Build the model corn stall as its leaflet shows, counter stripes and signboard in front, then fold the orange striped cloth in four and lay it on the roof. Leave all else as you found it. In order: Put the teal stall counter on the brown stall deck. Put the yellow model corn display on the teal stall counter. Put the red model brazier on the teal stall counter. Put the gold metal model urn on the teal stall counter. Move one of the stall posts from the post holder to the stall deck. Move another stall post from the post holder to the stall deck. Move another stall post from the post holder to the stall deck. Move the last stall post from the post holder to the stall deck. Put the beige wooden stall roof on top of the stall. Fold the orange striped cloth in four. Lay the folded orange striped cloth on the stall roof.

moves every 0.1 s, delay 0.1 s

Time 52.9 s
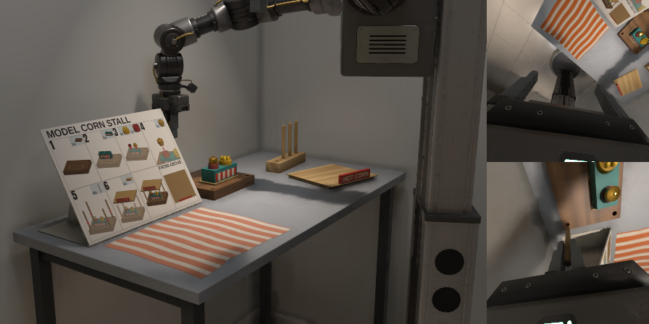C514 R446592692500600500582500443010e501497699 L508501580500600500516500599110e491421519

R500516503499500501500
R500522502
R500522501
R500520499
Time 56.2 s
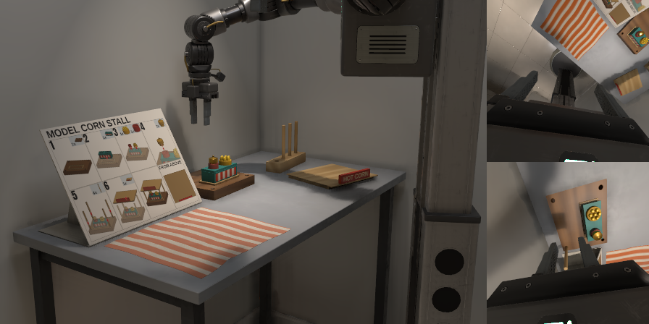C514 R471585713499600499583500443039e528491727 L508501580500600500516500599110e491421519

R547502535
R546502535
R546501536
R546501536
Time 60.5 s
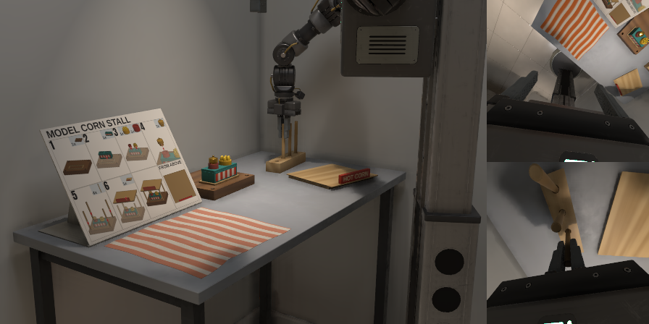C514 R536604763500600500583500444010e579493743 L508501580500600500516500599110e491421519

R494471482
R487480467
R481491455
R477497448e484498501
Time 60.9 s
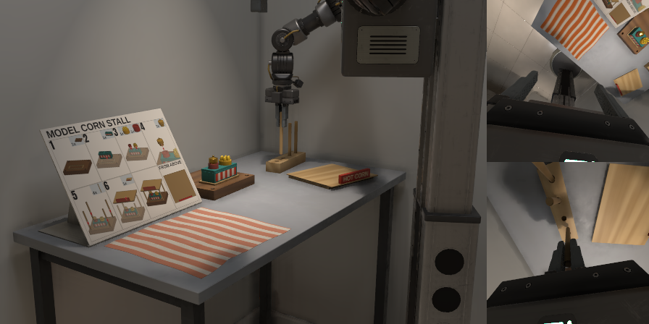C514 R533595754500600501582500443011e583491743 L509501580500600500516500599110e491421519

R478498446e477498500
R477498447
R477498448
R475498449
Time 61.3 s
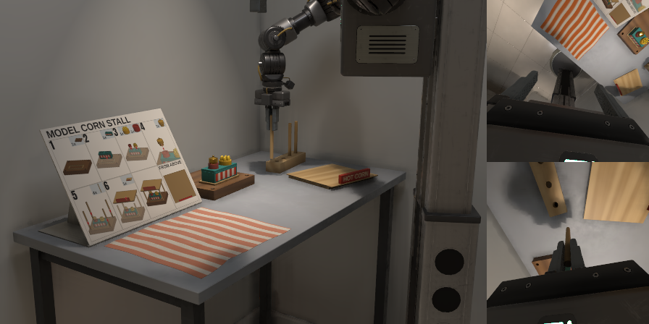C514 R523595732500600501582500443010e574491743 L508501580500600500516500599110e491421519

R472497450
R470498451
R468498452e449502486
R467498453e448501483
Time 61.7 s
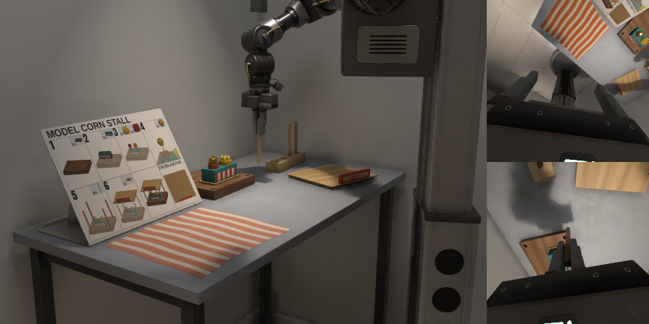C514 R512594712500600500582500443011e558492741 L508501580500600500516500599110e491421519

R466497455e448502479
R465497456e449501476
R464497457
R462497457
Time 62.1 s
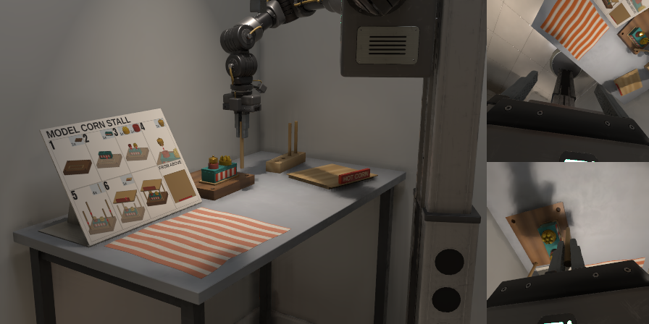C514 R497593693500600500582500443011e536493732 L508501580500600500516500599110e491421519

R462498458
R466498463
R473498470
R480499478
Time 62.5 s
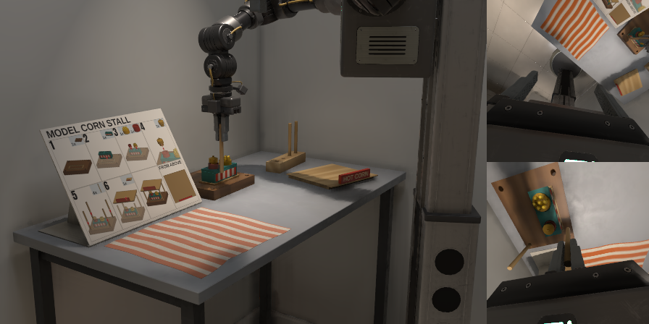C514 R483592677501600500582500443010e518494720 L508501580500600500516500599110e492421519

R487499486
R492499492
R495499495
R497500497
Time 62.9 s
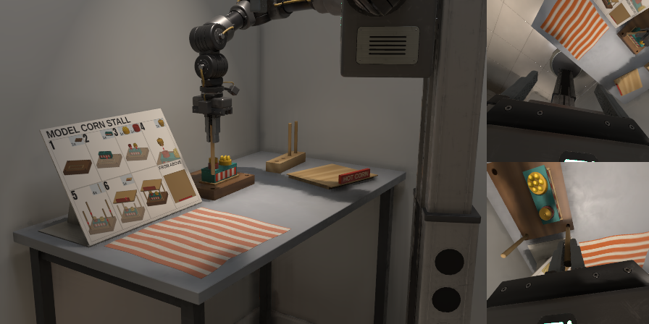C514 R478591671500600500583500444010e512495713 L508501580500600500516500599110e492421519

R499501499
hold
hold
R501500500
hold
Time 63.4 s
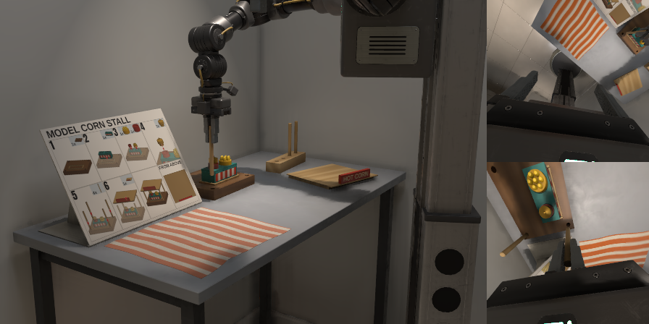C514 R477592671500600500583500444010e511495713 L508501580500600500516500599110e492421519

hold
hold
R501508500
R502516500
R502522500
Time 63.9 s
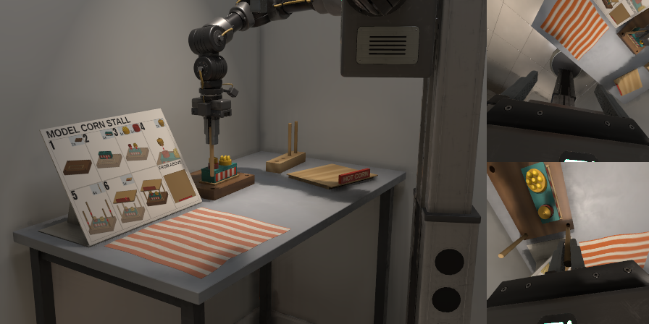C514 R478594671500600500583500444010e511496713 L508501580500600500516500599110e492421519

R500522501e498510496
R500520500e498511495
R500517500e499511496
R501514500e500509498
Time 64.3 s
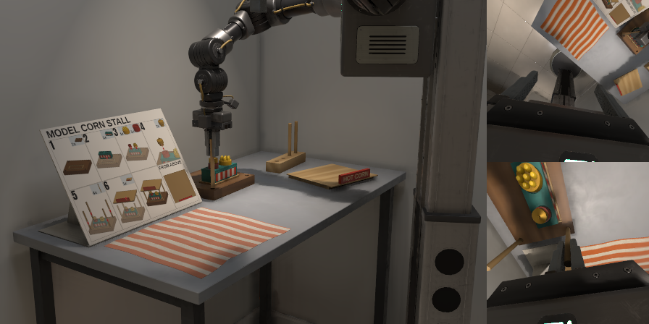C514 R478603671501600500583500444011e510501711 L508501580500600500516500599110e491421519

R501513500
R500511500
R500511500
R500507500
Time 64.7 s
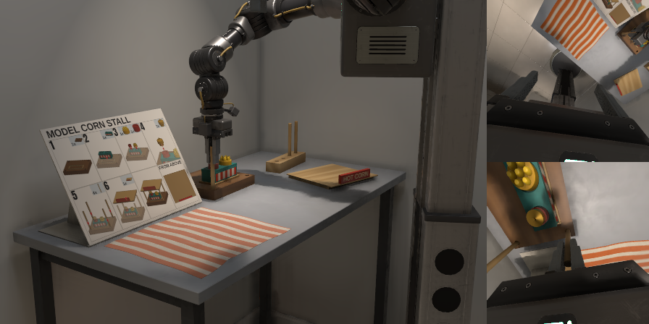C514 R478608671500600500583500444011e510504710 L508501580500600500516500599110e492421519

hold
hold
R500501500500500500515
R500498500
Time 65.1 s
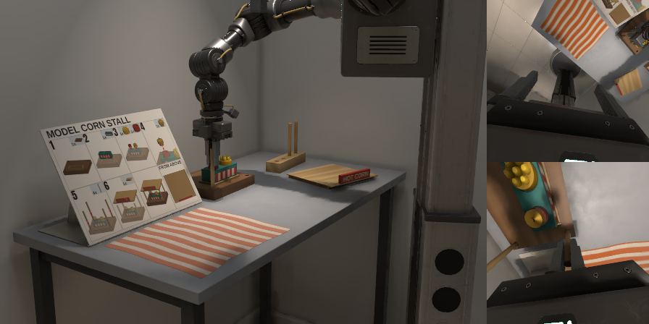C514 R478609671500600500583500444010e510505710 L508501580500600500516500599110e491421519

R500487500
R500474500
R500465499
R502462502500500500514
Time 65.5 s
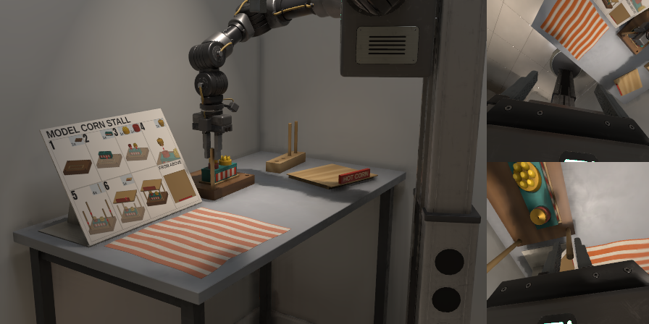C514 R478602671500600500583500444025e510502711 L508501580500600500516500599110e491421519

R512471518
R523484536e528484529
R530493547
R531496550
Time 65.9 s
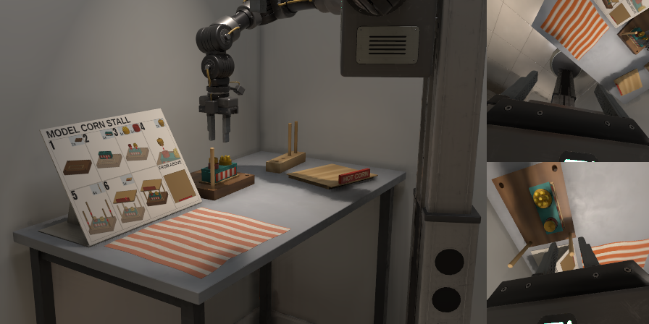C514 R484592680500600501583500444039e517494719 L508501579500600500516500599110e491421519

R532498550
R532498549
R531498548
R532497549
